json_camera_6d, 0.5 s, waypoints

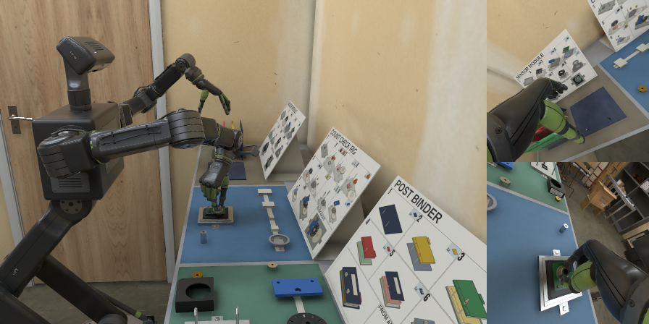R -82 138 1214, -1 95 31, -50 26 -82, 8, tips 16 29 124, 16 60 126, 7 45 63, -10 43 56, -22 41 51. L -124 -205 1561, 0 95 32, -100 2 -5, 96, tips 15 12 123, 21 -106 124, 4 -106 125, -13 -107 122, -28 -104 102. Base. Camera 565, 1 -95 -32
{"right": {"position": [-0.082, 0.138, 1.214], "rotation": [0.864, 0.162, -0.477, -0.504, 0.263, -0.822], "gripper": 0.008, "thumb": [0.016, 0.029, 0.124], "index": [0.016, 0.060, 0.126], "middle": [0.007, 0.045, 0.063], "ring": [-0.010, 0.043, 0.056], "little": [-0.022, 0.041, 0.051]}, "left": {"position": [-0.124, -0.205, 1.561], "rotation": [0.058, 0.317, -0.947, -0.998, 0.022, -0.053], "gripper": 0.096, "thumb": [0.015, 0.012, 0.123], "index": [0.021, -0.106, 0.124], "middle": [0.004, -0.106, 0.125], "ring": [-0.013, -0.107, 0.122], "little": [-0.028, -0.104, 0.102]}, "base": [0.000, 0.000, 0.000]}

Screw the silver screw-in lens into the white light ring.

{"right": {"position": [-0.083, 0.139, 1.217], "rotation": [0.038, 0.309, -0.950, -0.999, 0.002, -0.039], "gripper": 0.000, "thumb": [0.018, 0.041, 0.120], "index": [0.017, 0.048, 0.122], "middle": [0.007, 0.045, 0.062], "ring": [-0.010, 0.043, 0.056], "little": [-0.021, 0.041, 0.051]}, "left": {"position": [-0.124, -0.205, 1.561], "rotation": [0.057, 0.316, -0.947, -0.998, 0.022, -0.053], "gripper": 0.096, "thumb": [0.015, 0.012, 0.123], "index": [0.021, -0.106, 0.124], "middle": [0.004, -0.106, 0.125], "ring": [-0.013, -0.107, 0.122], "little": [-0.028, -0.104, 0.102]}, "base": [0.000, 0.000, 0.000]}
